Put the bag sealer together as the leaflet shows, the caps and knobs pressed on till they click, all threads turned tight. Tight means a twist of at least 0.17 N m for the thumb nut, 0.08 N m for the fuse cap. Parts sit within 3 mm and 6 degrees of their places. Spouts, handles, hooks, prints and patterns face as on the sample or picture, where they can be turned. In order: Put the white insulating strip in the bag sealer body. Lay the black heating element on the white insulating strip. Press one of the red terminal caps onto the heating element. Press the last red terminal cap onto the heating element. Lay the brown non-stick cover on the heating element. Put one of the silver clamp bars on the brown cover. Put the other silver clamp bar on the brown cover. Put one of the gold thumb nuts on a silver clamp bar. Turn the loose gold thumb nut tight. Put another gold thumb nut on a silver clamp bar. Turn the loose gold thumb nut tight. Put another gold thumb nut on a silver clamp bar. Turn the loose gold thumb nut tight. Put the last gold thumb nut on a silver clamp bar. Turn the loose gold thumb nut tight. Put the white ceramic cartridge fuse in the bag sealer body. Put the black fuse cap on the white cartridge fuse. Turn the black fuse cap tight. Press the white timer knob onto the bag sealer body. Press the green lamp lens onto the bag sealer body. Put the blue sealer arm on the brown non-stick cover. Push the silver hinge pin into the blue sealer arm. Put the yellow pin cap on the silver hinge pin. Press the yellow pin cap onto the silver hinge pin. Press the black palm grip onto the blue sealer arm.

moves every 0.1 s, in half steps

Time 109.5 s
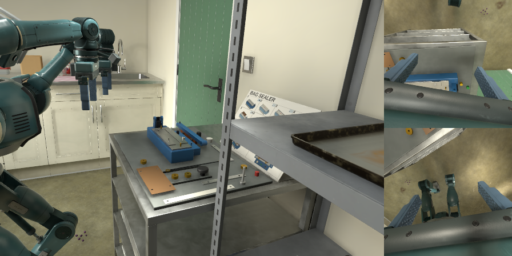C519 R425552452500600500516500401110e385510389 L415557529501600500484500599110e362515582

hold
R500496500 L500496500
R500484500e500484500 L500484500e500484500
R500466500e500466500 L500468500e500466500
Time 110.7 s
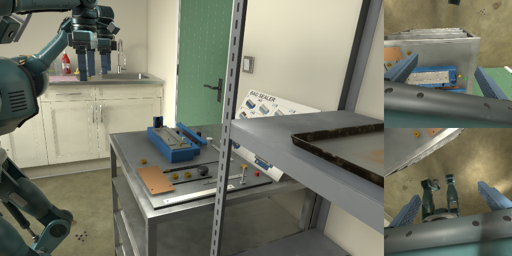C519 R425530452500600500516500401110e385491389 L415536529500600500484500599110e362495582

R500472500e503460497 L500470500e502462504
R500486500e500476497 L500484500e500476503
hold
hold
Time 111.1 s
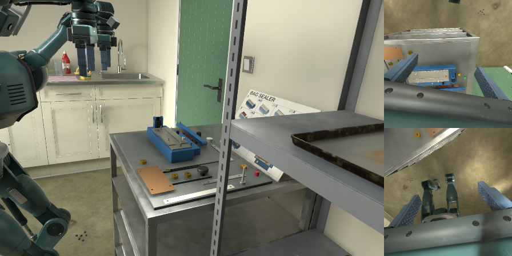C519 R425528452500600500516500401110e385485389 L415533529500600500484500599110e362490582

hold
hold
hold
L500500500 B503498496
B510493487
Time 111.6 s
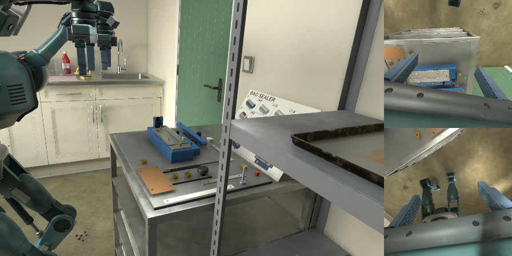C519 R425527451500600500515500401110e385485389 L416533528501600500485500599110e363490582

B519487476
B528480464
B535475455
B541470447
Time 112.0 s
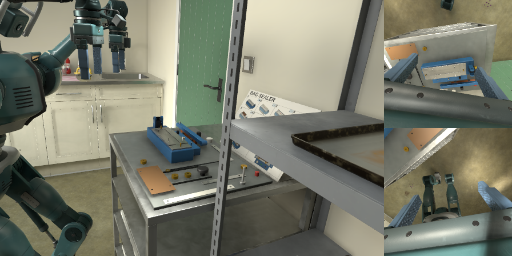C519 R435527433500600500504500400110e388485377 L435533510501600500496500600110e385490572

B545466440
B548464435
B551462432
B552461432
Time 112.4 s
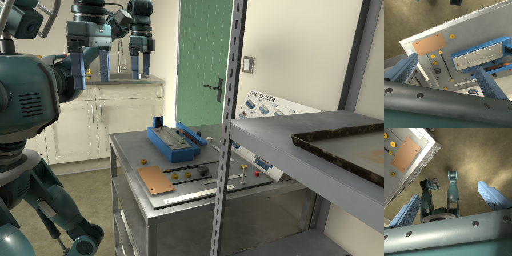C519 R447527399500600500484500401110e390485354 L463533474500600500516500599110e424490546

B552460431
B549462434
B546465438
B542469444
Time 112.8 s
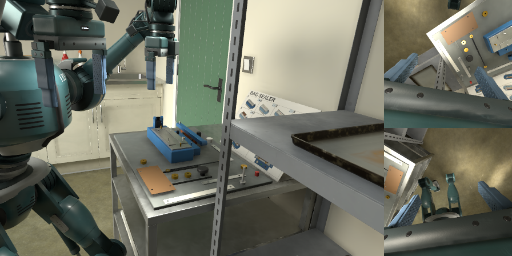C519 R452527362500600500465500406110e387485330 L482533434500600500535500594110e459490510

B537473452
B530479461
B523484470
B514490481
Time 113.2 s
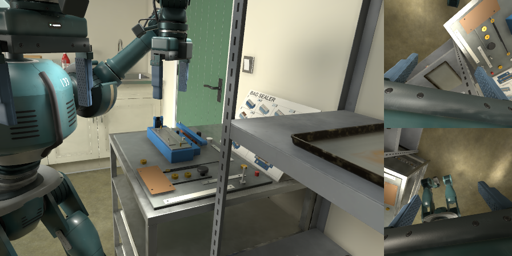C519 R452527342500600500455501411110e383485315 L490533410500600500545500589110e477490485

B506496492
hold
hold
hold
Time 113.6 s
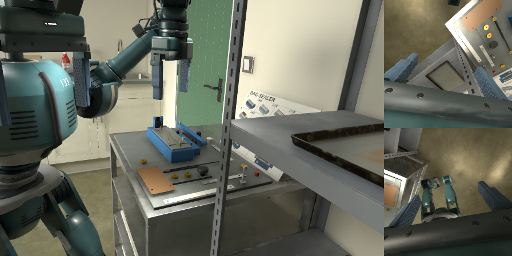C519 R452527342500600500455500411110e383485314 L490533409500600500546500589110e479490483

hold
L502508501500498500460
L503518505500494500460
L505536510500488500460
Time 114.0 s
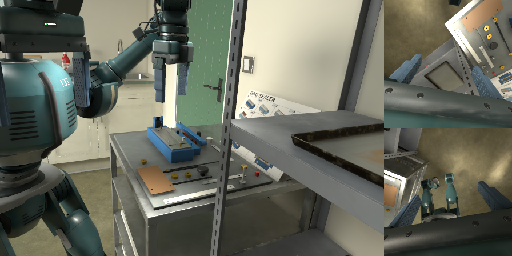C519 R452527341500600500455500411110e383485314 L490536409500600500543500590092e479491483

L507552514500482500460
L510572519500474500460e509518523
L513586522500470500460e510522525
L513594525500468500500e513526525
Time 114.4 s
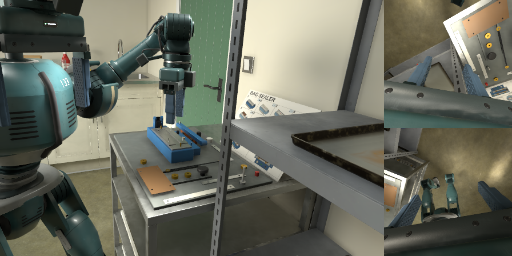C519 R452527341500600500455500411110e383485314 L493552414501600500524500597056e482495488

L515596526500466500500e513528522
L515596526500466500500e513528519
L512598526500466500500e517534517
L512596526500468500500e524550518
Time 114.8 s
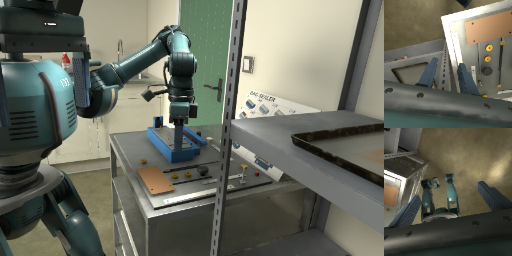C519 R452527341500600500455500411110e383485314 L495573419500600500499500600039e485501492

L515598526500468500500e530564521
L515598526500466500500e527568521
L513596525500466500500e524570518
L513592525500468500500e518564516
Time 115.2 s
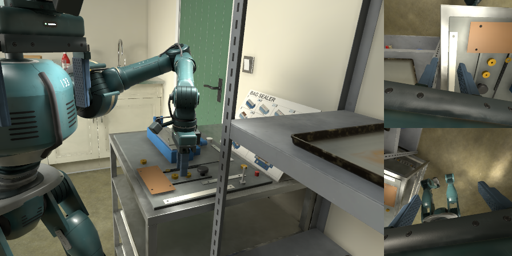C519 R452527341500600500455500411110e383485314 L498594425500600500474500597039e491516496

L512588523500470500500e514562515
L510580522500474500500e509552514
L510562516500480500500
L505544510501488498500
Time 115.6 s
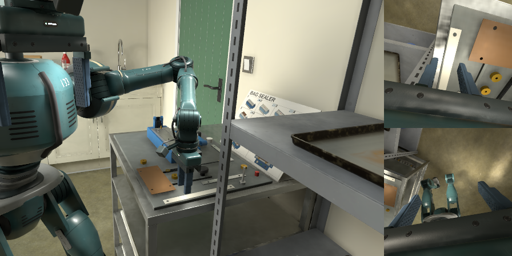C519 R452527341500600500455500411110e383485314 L500610429499600500458500591039e493527499

L503528505500494497500
L502512501
hold
L500500500
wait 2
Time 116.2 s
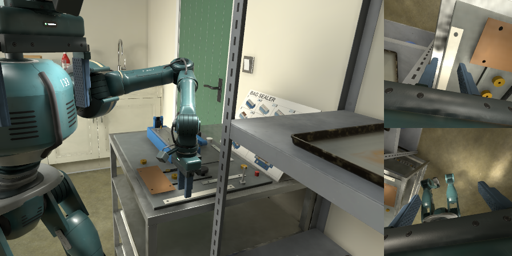C519 R452527341500600500455500411110e383485314 L501613429500600500456500590039e493528499

L499508502
L497518503e502518504
L497524503e503524503
L499524502e503522500
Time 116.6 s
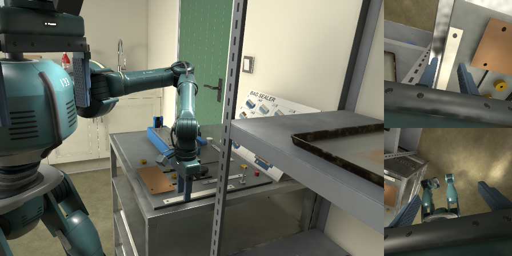C519 R452527341500600500455500411110e383485314 L500616430500600500456500590039e494531499

L500518500
L500510500
L500508500
L500508500500500500461
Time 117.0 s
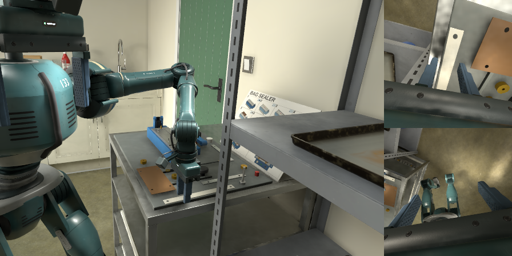C519 R452527341501600500455500411110e383486314 L500617430500600500456500590039e494533499

hold
hold
hold
hold
